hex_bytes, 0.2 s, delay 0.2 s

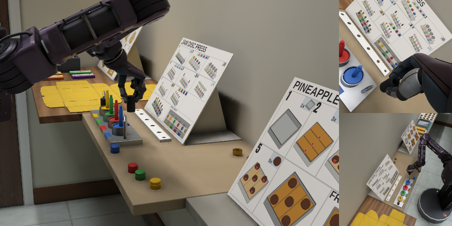R -104 319 1282, 0 100 0, 83 0 56, 16, tips 11 23 105, 19 52 106, 4 51 105, -9 36 47, -18 35 43. Base. Camera 463, 0 27 96, 100 -1 0

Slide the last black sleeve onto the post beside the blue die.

8087FC80C7FA7F6803FE5800800800800800800800800800800800800800800800800800800
